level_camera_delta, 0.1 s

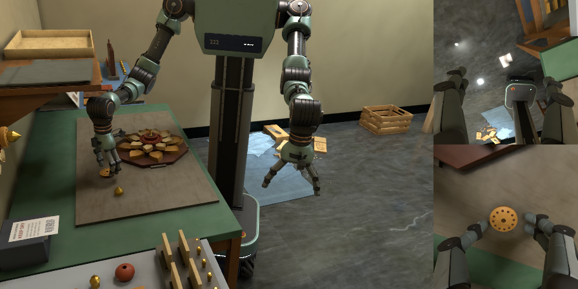R -364 673 1056, 0 100 0, 75 0 -66, 62, tips 0 -40 146, 12 39 146, -12 39 146. L 248 559 820, 0 100 0, -99 0 13, 126, tips 0 75 145, 12 -74 147, -12 -74 147. Base. Camera 720, 2 47 88, 100 -5 0

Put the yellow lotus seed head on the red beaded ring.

R499503500500500500501t500500500i500500500m500500500 L500500500500500500500 B500500500
